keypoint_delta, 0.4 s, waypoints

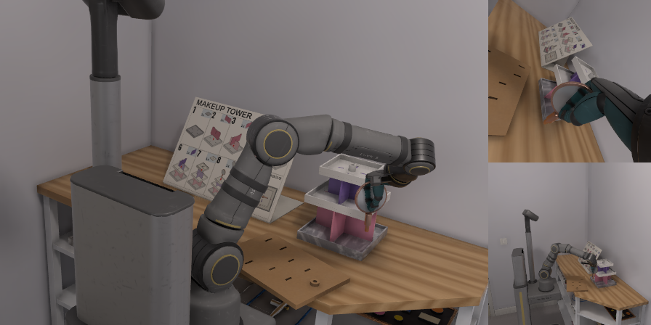R 333 548 1208, -7 99 12, -24 -14 96, 3, tips 13 29 104, 18 45 106, 4 45 106. Base. Camera 736, 2 36 93, 100 -6 0

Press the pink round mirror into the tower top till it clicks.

R499499501500499504502500495t501503499i500497499m500499499 B501499500
